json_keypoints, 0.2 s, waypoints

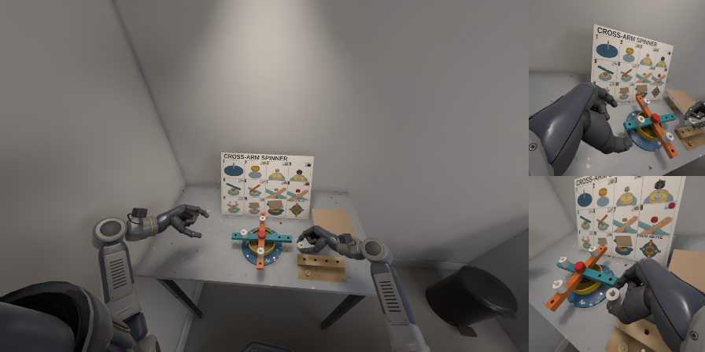R 458 -68 94, -24 71 -66, 95 30 -1, 9, tips 15 30 124, 16 63 125, 7 44 66, -10 40 59, -21 40 53. L 424 282 193, 8 -80 -59, -100 -10 0, 41, tips 15 -8 125, 15 -85 126, 6 -43 74, -10 -41 66, -21 -39 60. Base. Camera 116 15 709, 75 12 -65, 16 -99 0
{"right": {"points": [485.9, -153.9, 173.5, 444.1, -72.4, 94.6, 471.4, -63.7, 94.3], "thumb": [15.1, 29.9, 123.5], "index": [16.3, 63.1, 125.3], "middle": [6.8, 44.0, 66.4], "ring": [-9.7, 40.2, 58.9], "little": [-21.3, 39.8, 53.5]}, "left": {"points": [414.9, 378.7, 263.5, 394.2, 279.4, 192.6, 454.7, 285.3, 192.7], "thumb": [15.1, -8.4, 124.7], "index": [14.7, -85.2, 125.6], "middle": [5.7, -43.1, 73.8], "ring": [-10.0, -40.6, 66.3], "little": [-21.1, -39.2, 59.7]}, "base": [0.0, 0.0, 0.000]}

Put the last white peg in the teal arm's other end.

{"right": {"points": [506.2, -117.5, 190.3, 464.2, -36.8, 111.4, 483.0, -29.8, 111.1], "thumb": [18.3, 57.9, 112.0], "index": [20.6, 34.0, 112.3], "middle": [6.7, 44.1, 64.4], "ring": [-9.7, 40.8, 57.6], "little": [-21.2, 40.7, 52.1]}, "left": {"points": [415.0, 378.5, 263.8, 394.3, 279.3, 192.8, 454.7, 285.1, 192.9], "thumb": [15.0, -8.5, 124.7], "index": [14.7, -85.4, 125.6], "ring": [-10.1, -40.3, 65.9], "little": [-20.8, -39.2, 59.8]}, "base": [0.0, -0.1, 0.000]}
